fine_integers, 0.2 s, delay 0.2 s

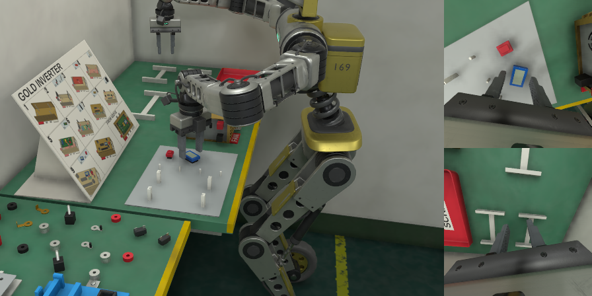R 498 -351 136, 0 0 -100, 98 20 0, 37. L 348 217 31, 1 -1 -100, -69 -72 0, 50. Base. Camera 226 1440 710, 2 -88 -48, -100 -4 3
49808,-35145,13637,-19905,-24294,17,3660,34783,21732,3062,29104,-11749,135,5032,0,0,0

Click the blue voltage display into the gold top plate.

49804,-35143,13654,-19914,-24284,0,3660,34708,21730,2029,29123,-11751,78,5032,-18,1,-1
